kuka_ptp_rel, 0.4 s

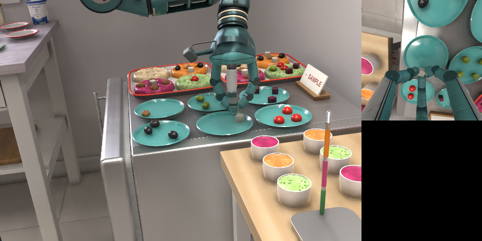R joints -15 47 46 -39 -104 -77, 596 65 905, 0 0 -100, 8 100 0, 14, tips 0 -15 153, 14 8 153, -12 7 152. Torso joints 727. Base. Camera 601 -752 1235, -14 90 -41, 99 11 -8

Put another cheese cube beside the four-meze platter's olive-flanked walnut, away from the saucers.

PTP_REL {A1 -8.11, A2 -5.30, A3 11.91, A4 -1.59, A5 0.01, A6 -9.82}
GRIP(0.5)
